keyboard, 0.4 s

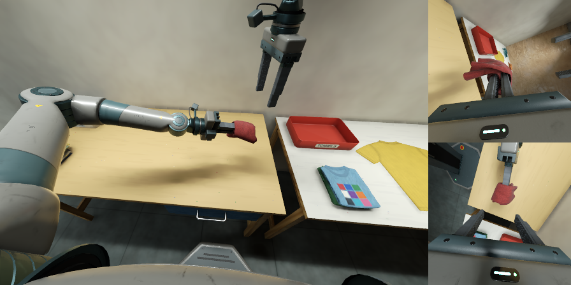R 169 245 430, 1 100 0, -16 0 99, 89. L 116 405 436, 95 25 18, 28 -95 -16, 8. Base. Head 5 48. Camera 1475, 0 75 67, 100 0 0

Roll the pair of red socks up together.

L> d1 r1 s1 i12 e3 x1
